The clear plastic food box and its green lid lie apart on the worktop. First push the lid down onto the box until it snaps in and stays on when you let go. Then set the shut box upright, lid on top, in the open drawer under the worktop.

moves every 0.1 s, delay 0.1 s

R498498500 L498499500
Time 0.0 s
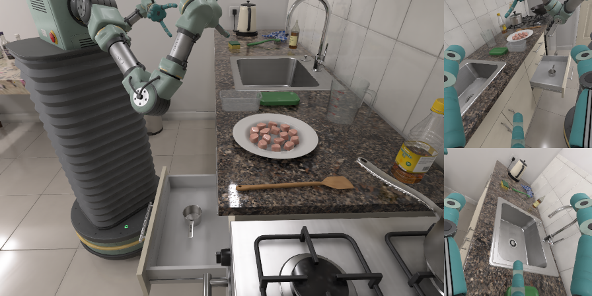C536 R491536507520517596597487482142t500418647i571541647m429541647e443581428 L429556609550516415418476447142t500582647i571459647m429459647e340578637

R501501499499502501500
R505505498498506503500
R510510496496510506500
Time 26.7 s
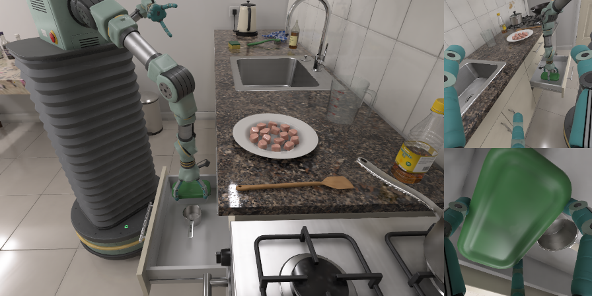C536 R464703454502600500505500400124t500428647i559533648m440534647e461575441 L429556608550516415418476447142t500582647i571459647m429459647e340579637

hold
hold
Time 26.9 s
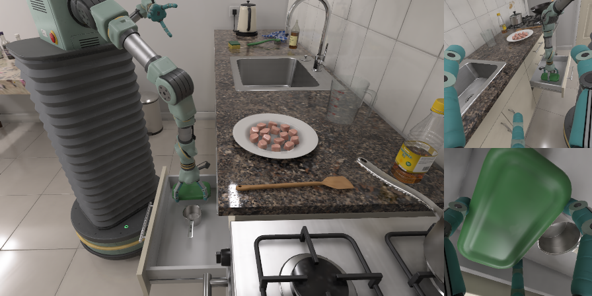C536 R464705453502600500505499400124t500428647i559533648m440534647e460577441 L429556608550516415419476447142t500582647i571459647m429459647e340579637

hold
R499499500
R499502500
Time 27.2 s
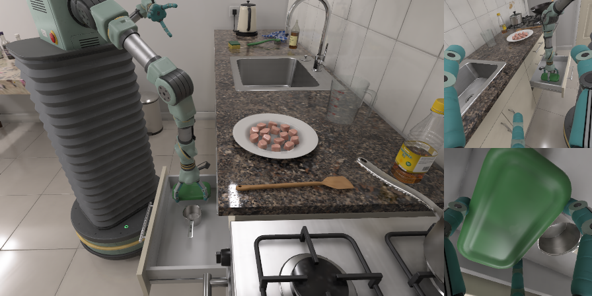C536 R464705453502600500505499400124t500428647i559533648m440534647e460577441 L429556608550516415418476447142t500582647i571459647m429459647e340579637

R499504500
R499506500
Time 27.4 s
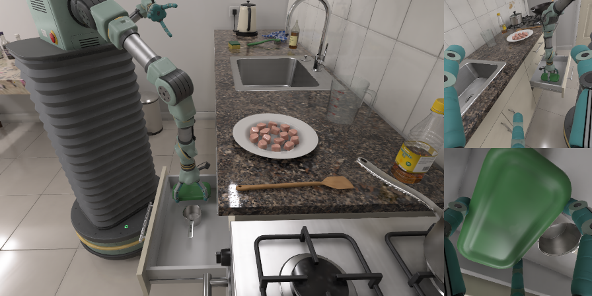C536 R464706453502600500505499400124t500428647i559533648m440534647e460578441 L429556608550516415418476447142t500582647i571459647m429459647e340579637

R499506500
R498506500
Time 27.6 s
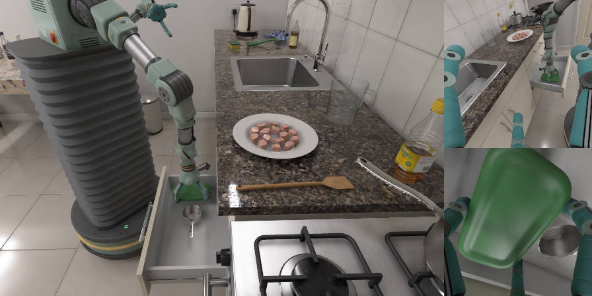C536 R464707453502600500505499400124t500427647i559533648m440534647e459579442 L429556608550516415419476447142t500582647i571459647m429459647e340579637

R498506500
R499506499i486489501m514487502
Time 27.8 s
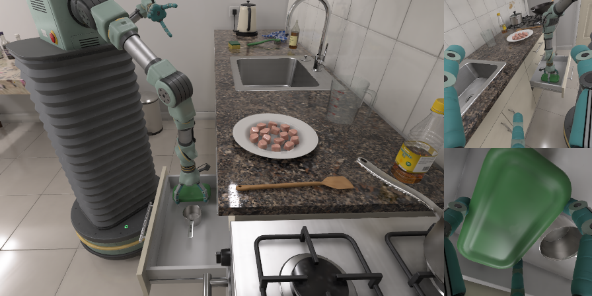C536 R464708454502600500505500400124t500427647i559533648m440534647e459580443 L429556608550516415419476447142t500582647i571459647m429459647e340579637

R499506500
R499498500
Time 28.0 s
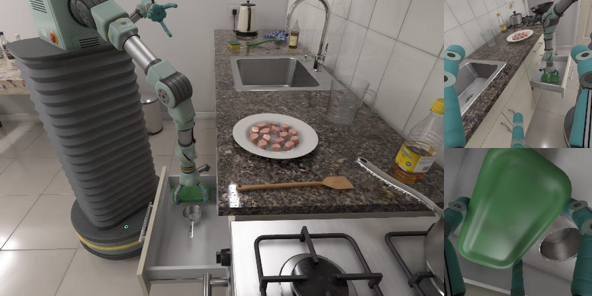C536 R464709453502600500505499400124t500427647i559533647m440533647e459581443 L429556608550516415418476447142t500582647i571459647m429459647e340579637

hold
hold
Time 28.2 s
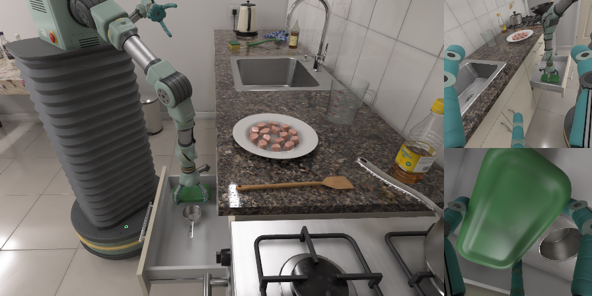C536 R464709453502600500505499400124t500427647i559533647m439533647e459581444 L429556609550516415418476447142t500582647i571459647m429459647e340579637

R499498500
hold
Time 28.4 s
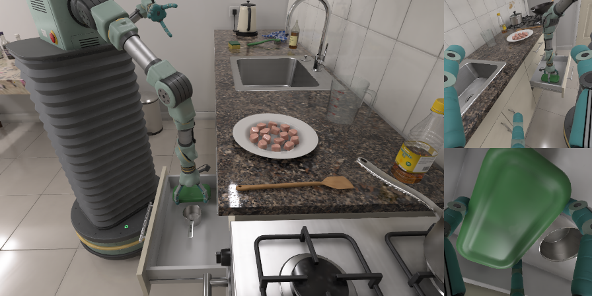C536 R464709453502600500505500400124t500427647i559533647m439533647e459581443 L429556608550516415419476447142t500582647i571459647m429459647e340579637

hold
Rt500509502i491493502m510493502
Rt500502500i498498500m502498500
Rt500499500i501501500m499501500
